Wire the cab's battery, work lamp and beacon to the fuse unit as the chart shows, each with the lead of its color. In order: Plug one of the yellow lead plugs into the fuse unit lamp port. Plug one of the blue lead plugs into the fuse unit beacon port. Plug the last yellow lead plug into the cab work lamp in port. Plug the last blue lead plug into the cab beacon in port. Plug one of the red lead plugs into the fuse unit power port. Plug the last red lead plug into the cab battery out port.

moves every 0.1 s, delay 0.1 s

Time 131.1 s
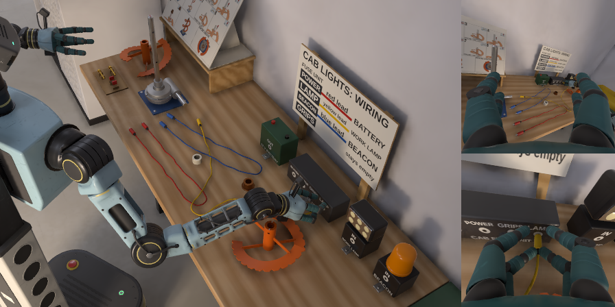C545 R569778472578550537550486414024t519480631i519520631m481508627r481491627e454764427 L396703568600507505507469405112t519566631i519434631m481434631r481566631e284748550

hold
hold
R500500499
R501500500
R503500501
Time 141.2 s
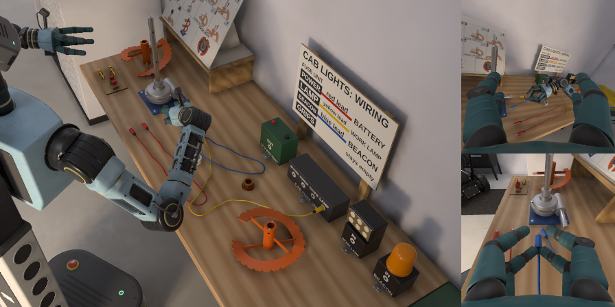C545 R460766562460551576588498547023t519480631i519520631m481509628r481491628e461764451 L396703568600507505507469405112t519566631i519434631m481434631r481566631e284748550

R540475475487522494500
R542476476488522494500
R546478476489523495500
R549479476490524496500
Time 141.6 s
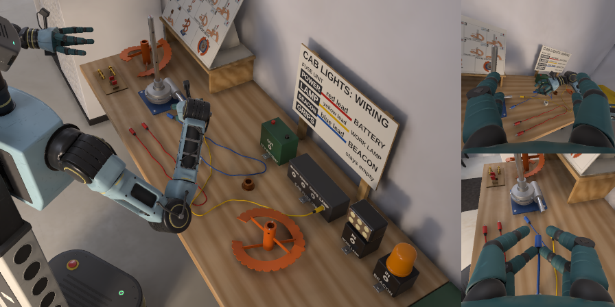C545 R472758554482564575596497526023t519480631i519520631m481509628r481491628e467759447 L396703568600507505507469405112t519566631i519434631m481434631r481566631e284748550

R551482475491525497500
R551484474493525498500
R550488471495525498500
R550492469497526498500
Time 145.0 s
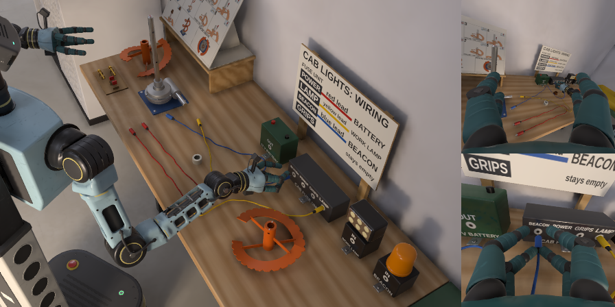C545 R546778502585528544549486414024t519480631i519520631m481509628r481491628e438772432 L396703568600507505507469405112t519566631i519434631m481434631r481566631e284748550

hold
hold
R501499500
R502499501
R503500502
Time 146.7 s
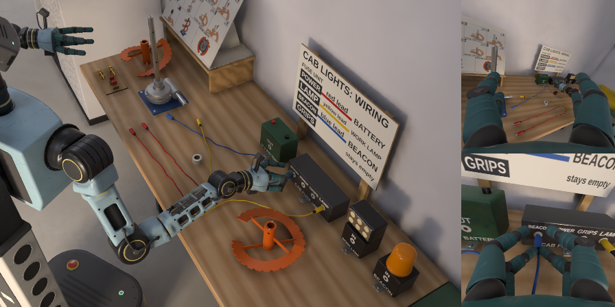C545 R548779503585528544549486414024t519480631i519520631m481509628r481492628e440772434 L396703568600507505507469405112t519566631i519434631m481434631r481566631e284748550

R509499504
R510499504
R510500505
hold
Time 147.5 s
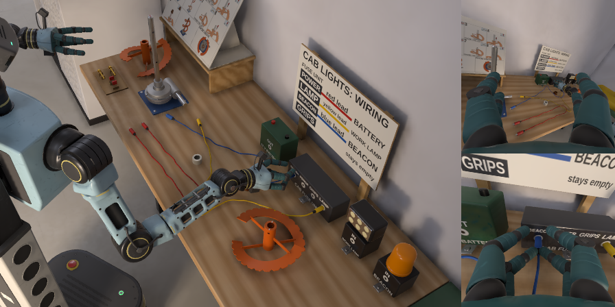C545 R550778504585528544549486414024t519480631i519520631m481509628r481492628e442772436 L396703568600507505507469405112t519566631i519434631m481434631r481566631e284748550

R496499497e497500494
R496499497
hold
hold
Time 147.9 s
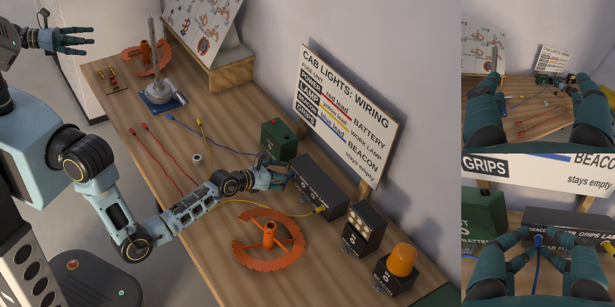C545 R550778504585528544549486414024t519480631i519520631m481509628r481492628e441772434 L396703568600507505507469405112t519566631i519434631m481434631r481566631e284748550

hold
Rt500498500i500502500m500505501r500495501
Rm500517503r500482503
Ri500502500m500519503r500480503
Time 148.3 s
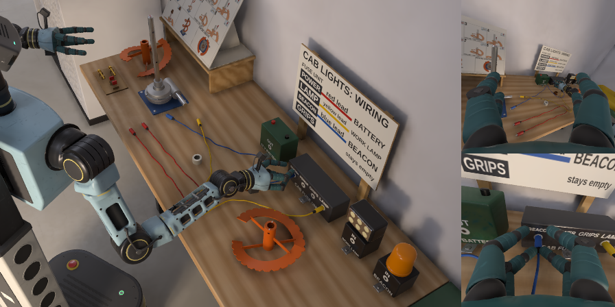C545 R549778504585527544549486414025t519479631i519520631m481511629r481490629e441772434 L396703568600507505507469405112t519566631i519434631m481434631r481566631e284748550

Rm500513502r500486502
R498499499m500503501r500497501
R491495498m500498500r500503500
R483491497499498502500m500497500
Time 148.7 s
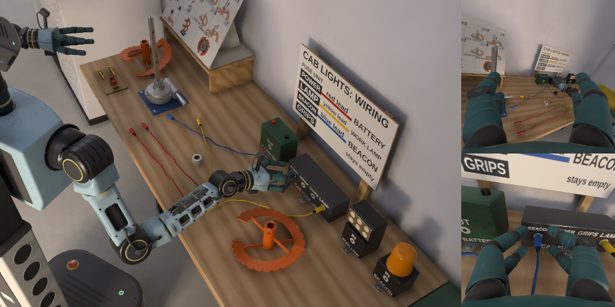C545 R549778504585528544549486414028t519478631i519522631m481525631r481475631e441772434 L396703568600507505507469405112t519566631i519434631m481434631r481566631e284748550

R476486500497496507500
R472485506494493512500
R469485513491490516500
R468487519489487519500e531483483
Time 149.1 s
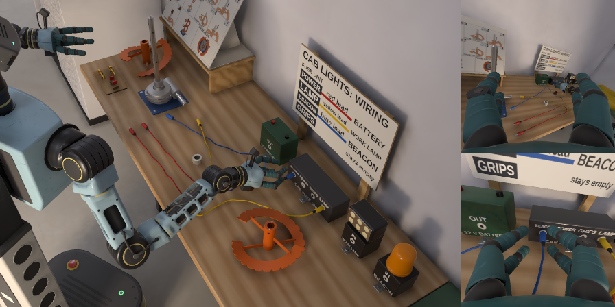C545 R542775504581535546553487417028t519478631i519522631m481523631r481477631e440771430 L396703568600507505507469405112t519566631i519434631m481434631r481566631e284748550

R466488525488485520500e537482490
R465489529487484519500e540481498
R464490533487483518500
R462491536487482516500
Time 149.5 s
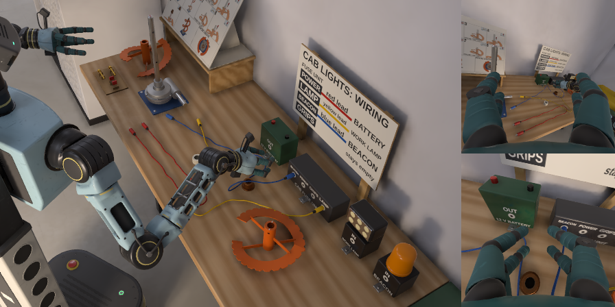C545 R531772512565556551567489427028t519478631i519522631m481523631r481478631e449766426 L396703568600507505507469405112t519566631i519434631m481434631r481566631e284748550

R460492539488480515500
R458493542489478513500
R456494545491476511500
R455495548494474508500
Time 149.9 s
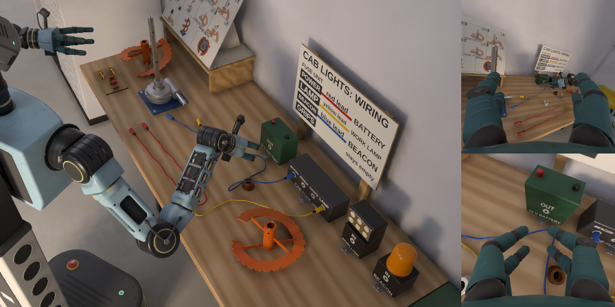C545 R518770524544571554582491444028t519478631i519522631m481523631r481478631e460762431 L396703568600507505507469405112t519566631i519434631m481434631r481566631e284748550

R454497549499473505500e516494524
R455499549503473503500e509498522
R456501546507473502500
R459502544510474501500
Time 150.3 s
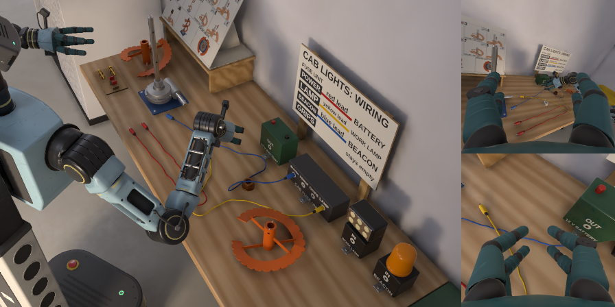C545 R504770539524575562595495469028t519478631i519522631m481523631r481478631e465760439 L396703568600507505507469405112t519566631i519434631m481434631r481566631e284748550

R462504541514476501500
R465506538517478500500
R469508534519480501500
R472510531520481501500
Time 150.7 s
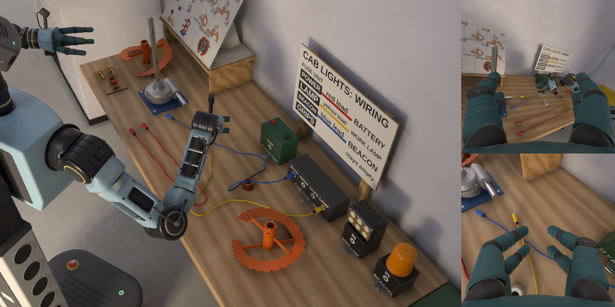C545 R491771552506566575600498494028t519478631i519522631m481523631r481478631e464762443 L396703568600507505507469405112t519566631i519434631m481434631r481566631e284748550

R475512529521482502500
R478515527522483502500
R482517524521485503500
R486519521520487503500
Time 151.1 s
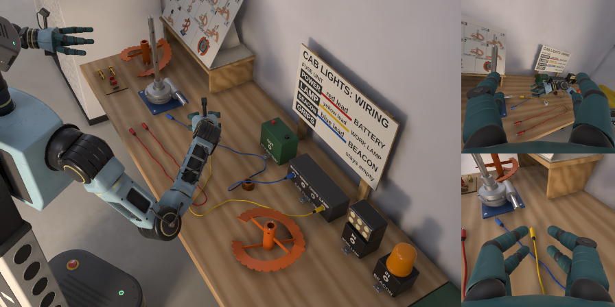C545 R483775562488548587599500513028t519478631i519522631m481523631r481478631e459765445 L396703568600507505507469405112t519566631i519434631m481434631r481566631e284748550

R490521518515491503500
R493521515509494502500
R495515510
R497508505502499500500
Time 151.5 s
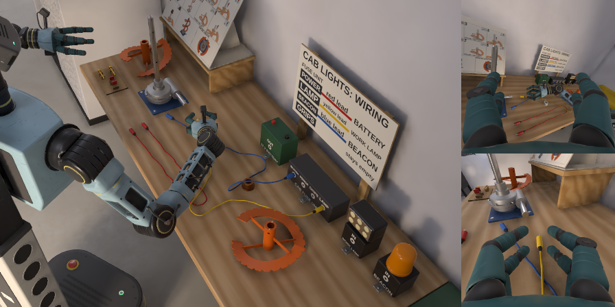C545 R480781568478534592597500524028t519478631i519522631m481523631r481478631e455768450 L396703568600507505507469405112t519566631i519434631m481434631r481566631e284748550

hold
hold
hold
hold
R502505504500498500500t500503499i500496499m500496499r500504499
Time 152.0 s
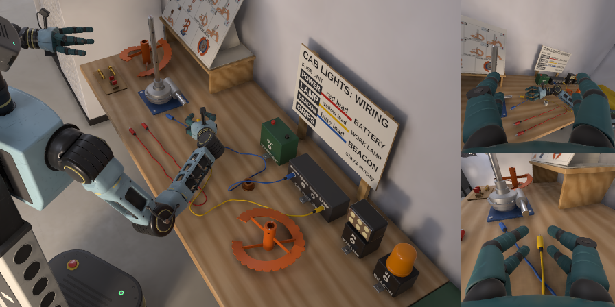C545 R479782569478533592597500524028t519478631i519522631m481523631r481478631e454768451 L396703568600507505507469405112t519566631i519434631m481434631r481566631e284748550

R503510509500496500500t500508498i500489497m500488497r500512497
R503512510500496500500t500504499i500495499m500494499r500506499
R501511509500497500500t500508498i500489496m500488496r500512496
R500508505500498500500t500497501i500505501m500505501r500495501
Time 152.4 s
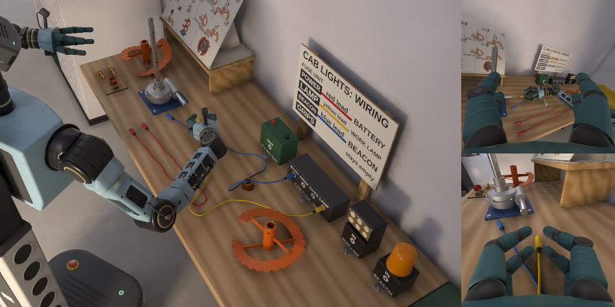C545 R480785571474532591596500527016t519484630i519515629m481515630r481485630e455768454 L396703568600507505507469405112t519566631i519434631m481434631r481566631e284748550

R499505503i500506502
hold
hold
hold
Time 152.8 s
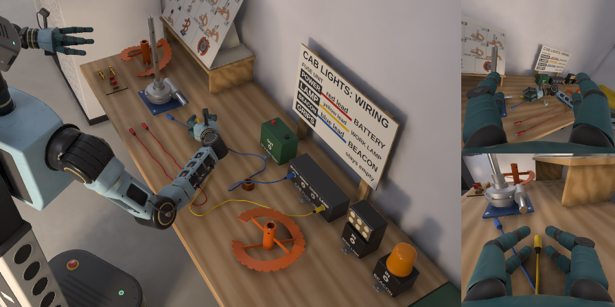C545 R480787572473532591596500529022t519481631i519519631m481519630r481481630e455767457 L396703568600507505507469405112t519566631i519434631m481434631r481566631e284748550

hold
Rm500487497r500508499
Rm500484494r500511499
Rm500484494r500517493
Rm500486494r500517492
Rm500487494r500517491
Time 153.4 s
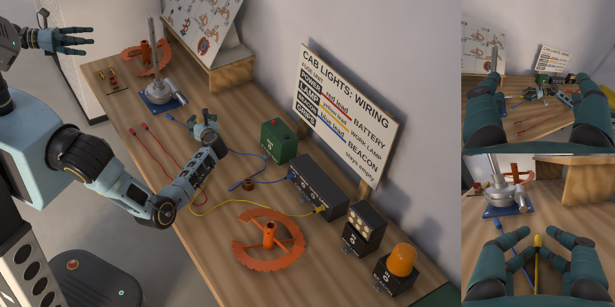C545 R480787572473532591596500528023t519481631i519520631m481508627r481488630e455767457 L396703568600507505507469405112t519566631i519434631m481434631r481566631e284748550

Rm500486494r500517491
hold
hold
hold
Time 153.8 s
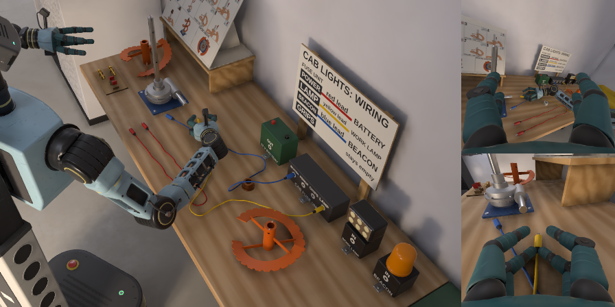C545 R480787572473532591596500528023t519481631i519520631m481508627r481490629e455767457 L396703568600507505507469405112t519566631i519434631m481434631r481566631e284748550

R500489498
R500477496499500500500
R501461490497502499500
R502450481495505499500
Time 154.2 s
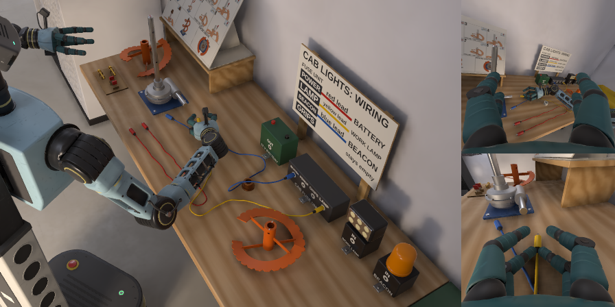C545 R480785572473533591596500528023t519481631i519520631m481508627r481490629e455767456 L396703568600507505507469405112t519566631i519434631m481434631r481566631e284748550

R503446467492508498500
R505447454489510498500
R505455443486512497500
R505463436485513498500
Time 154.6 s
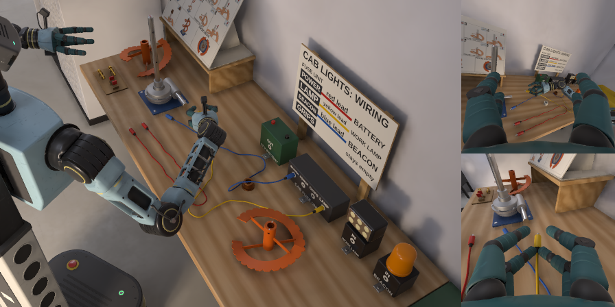C545 R481769564480540589598500521023t519481631i519520631m481508627r481490629e460765447 L396703568600507505507469405112t519566631i519434631m481434631r481566631e284748550

R503471431485514498500
R501477428485514499500
R500482427486514500500
R501485426486515500500
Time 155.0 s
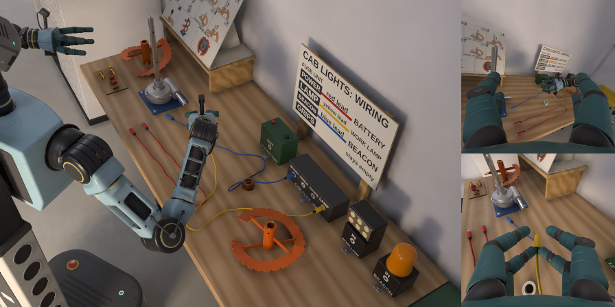C545 R483760543495554584600500506023t519481631i519520631m481508627r481490629e463759430 L396703568600507505507469405112t519566631i519434631m481434631r481566631e284748550

R506489426487516501500
R512491427487517501500
R520494429489517501500
R528496431490518502500
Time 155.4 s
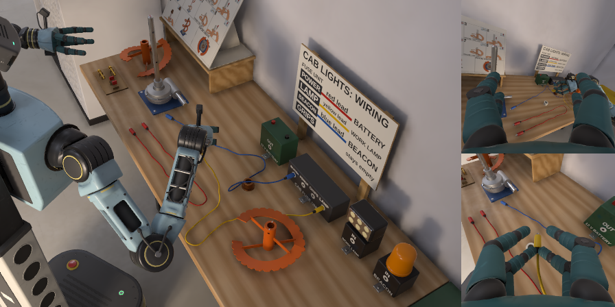C545 R486756520508565576599500490023t519481631i519520631m481508628r481490629e457757416 L396703568600507505507469405112t519566631i519434631m481434631r481566631e284748550

R534498432492519502500
R539499434493519502500
R543499436495519501500
R547499440497519501500
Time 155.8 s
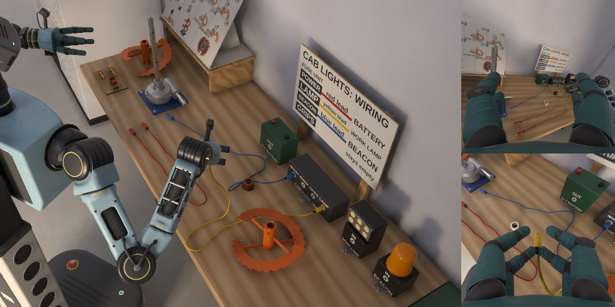C545 R496755499520571567596500471023t519481631i519520631m481508628r481490629e449757409 L396703568600507505507469405112t519566631i519434631m481434631r481566631e284748550

R552500445499519500500
R557500451501519499500
R562501459502518498500
R567501466504518497500
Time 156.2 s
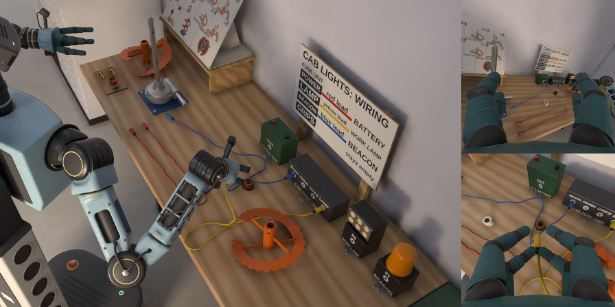C545 R512754482532572561588501453023t519481631i519520631m481508628r481490629e446757408 L396703568600507505507469405112t519566631i519434631m481434631r481566631e284748550

R570501470505517495500
R570502472506517494500e518496508
R569502470506517493500e516496508
R566504466507517492500e514497508
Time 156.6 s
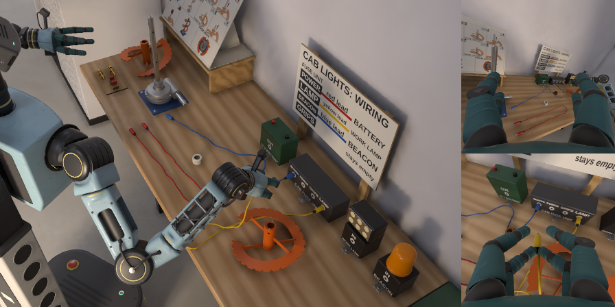C545 R533755473545568557578501438023t519481631i519520631m481508628r481490629e451757410 L396703568600507505507469405112t519566631i519434631m481434631r481566631e284748550

R561507459507516491500
R555513452508516490500
R549520447507514490500
R545526444507513490500
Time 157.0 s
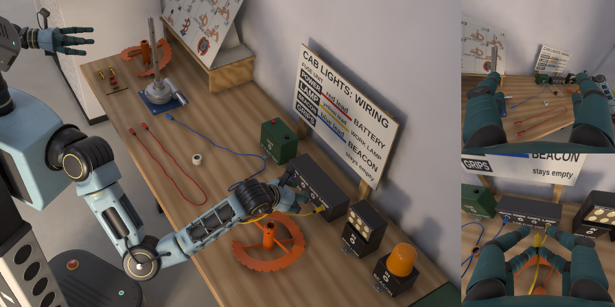C545 R554756462559560554567501426023t519481631i519520631m481508628r481490629e455756413 L396703568600507505507469405112t519566631i519434631m481434631r481566631e284748550

R541532443506512490500
R538537445506512490500
R535540453505511491500
R532539465504510492500
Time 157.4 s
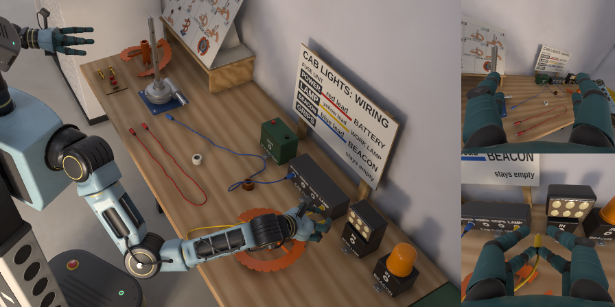C545 R568765445571549550558500418023t519481631i519520631m481508628r481490629e455758416 L396703568600507505507469405112t519566631i519434631m481434631r481566631e284748550

R529532482
R524523497501505497500
R516513504
R508506504
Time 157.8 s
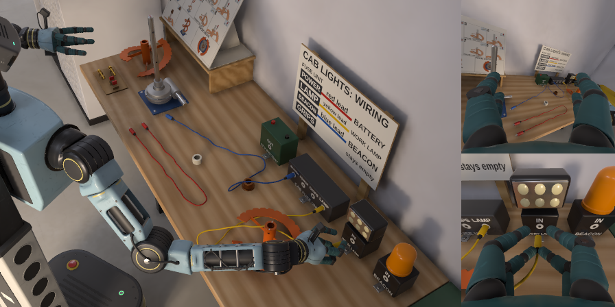C545 R578775438578543546551500414023t519481631i519520631m481508628r481490629e460757420 L396703568600507505507469405112t519566631i519434631m481434631r481566631e284748550

hold
hold
hold
hold
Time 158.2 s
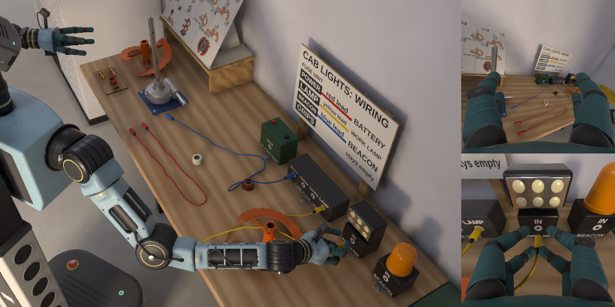C545 R581777439579542545550500413023t519481631i519520631m481508628r481490629e461757422 L396703568600507505507469405112t519566631i519434631m481434631r481566631e284748550

hold
hold
R498499500
hold
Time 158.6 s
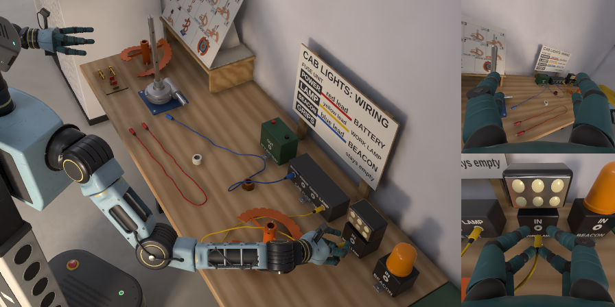C545 R581777439579542545550500413023t519481631i519520631m481508628r481490629e461757422 L396703568600507505507469405112t519566631i519434631m481434631r481566631e284748550

hold
hold
R502498501500499500500
R504498501500497500500
R506497502
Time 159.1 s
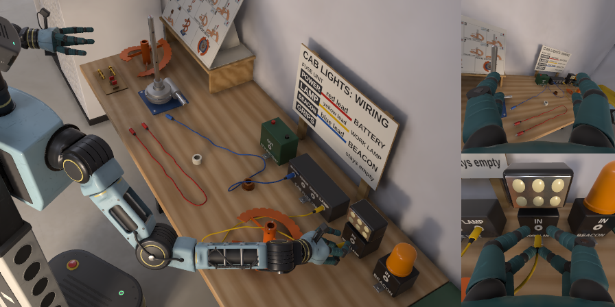C545 R581777439578542545550500413023t519481631i519520631m481508628r481490629e461757422 L396703568600507505507469405112t519566631i519434631m481434631r481566631e284748550

R506498502500497500500
R505498502
hold
hold
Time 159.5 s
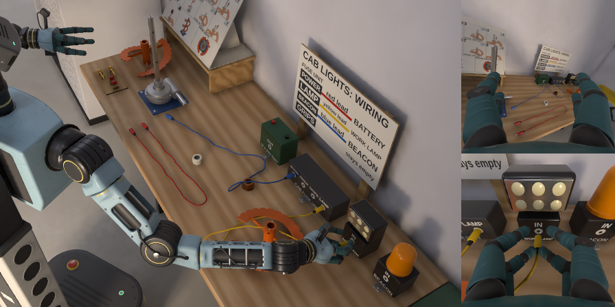C545 R583777440577543548553500415023t519481631i519520631m481508628r481490629e464755423 L396703568600507505507469405112t519566631i519434631m481434631r481566631e284748550

R499499500
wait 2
R500498500
R501498501
R502498501
R502500501
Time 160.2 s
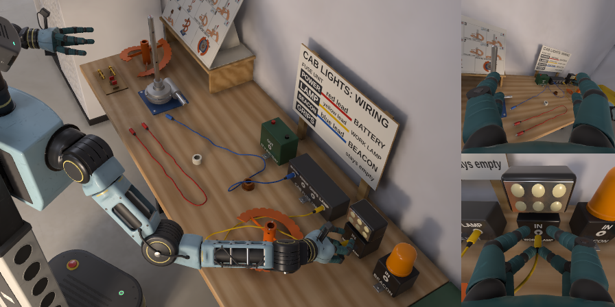C545 R583776440577543548553500415023t519481631i519520631m481508628r481490629e465754423 L396703568600507505507469405112t519566631i519434631m481434631r481566631e284748550

hold
R501501501
R501501501
R501501501
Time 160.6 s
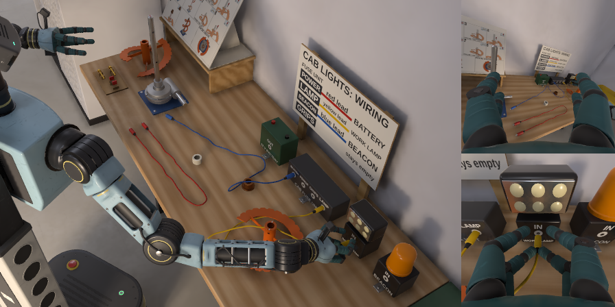C545 R584777441577543548553500415023t519481631i519520631m481508628r481490629e466754423 L396703568600507505507469405112t519566631i519434631m481434631r481566631e284748550

R501501501
hold
R501501501
hold
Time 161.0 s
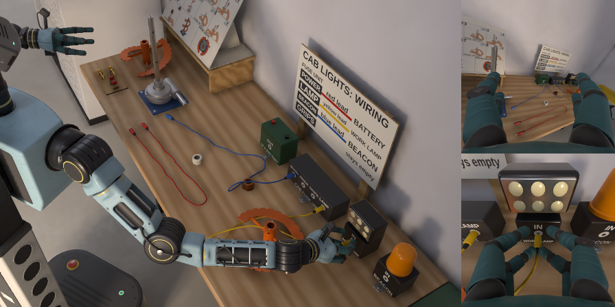C545 R585778441577543548553500415023t519481631i519520631m481508628r481490629e466754424 L396703568600507505507469405112t519566631i519434631m481434631r481566631e284748550

R502501501
R502501501
R503501502
R505501503
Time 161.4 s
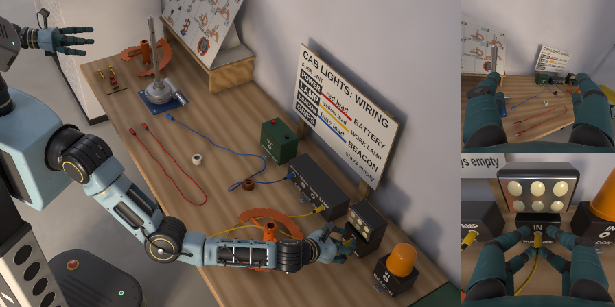C545 R585778441577543548553500415023t519481631i519520631m481508628r481490628e467753424 L396703568600507505507469405112t519566631i519434631m481434631r481566631e284748550

R506500504
R508500505
R508500505
R509500505
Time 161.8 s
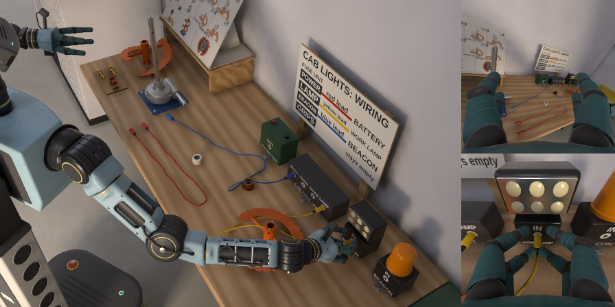C545 R586778441577543548553500415023t519481631i519520631m481508627r481490628e468752425 L396703568600507505507469405112t519566631i519434631m481434631r481566631e284748550

hold
R506501504
R501500502
R498500500
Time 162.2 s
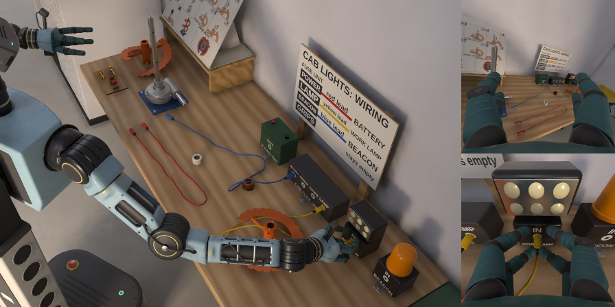C545 R587778442576543548553500415023t519481631i519520631m481507627r481490628e470751426 L396703568600507505507469405112t519566631i519434631m481434631r481566631e284748550

R496500499
R495500498
R495499498
hold
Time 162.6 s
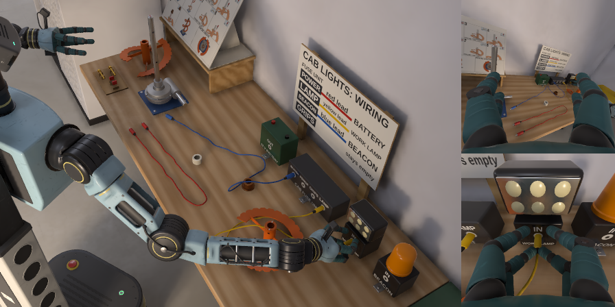C545 R587779442577543548553500415023t519481631i519520631m481508628r481490628e468752425 L397703568600507505507469405112t519566631i519434631m481434631r481566631e284748550

hold
hold
hold
Rt500497500i500502500m500517503r500485503
Rm500520503r500482503
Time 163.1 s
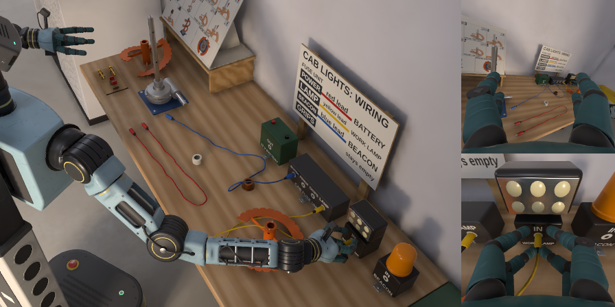C545 R586778442577542548553500415023t519481631i519520631m481508628r481490628e468753425 L397703568600507505507469405112t519566631i519434631m481434631r481566631e284748550

Rm500521503r500481503
Rm500508501r500493501
R495496500m500499500r500501500
R488490500m500495500
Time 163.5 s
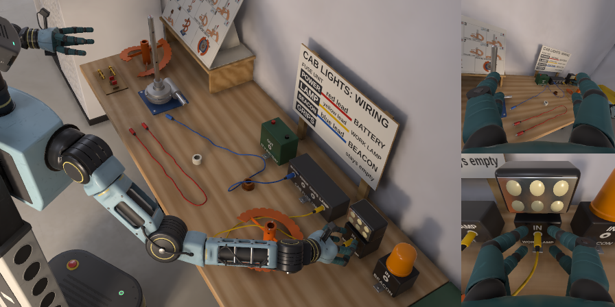C545 R586778441577543548553500415028t519478631i519522631m481527631r481474631e467753425 L396703568600507505507469405112t519566631i519434631m481434631r481566631e284748550

R476483504499497502500m500496500r500503500
R465478513497492505500e478506479
R456476524494487509500e480502476
R451477535492483511500
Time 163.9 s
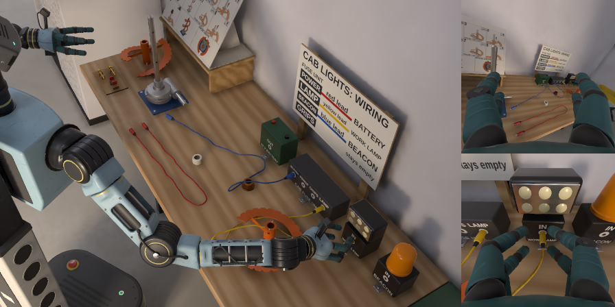C545 R580775442575545549555500416028t519478631i519522631m481523631r481477631e463755421 L396703568600507505507469405112t519566631i519434631m481434631r481566631e284748550

R449481543491481511500
R448484548491480511500
R449486550491480510500
R449487551492480509500
